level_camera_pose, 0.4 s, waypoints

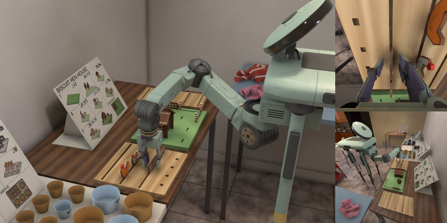R -55 880 1322, 6 98 17, -94 0 34, 39. Base. Camera 926, 0 45 89, 100 -1 0
R486720581506598517406500534039 B500500500

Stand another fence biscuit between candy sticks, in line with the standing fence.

R486720581506598517406500534045
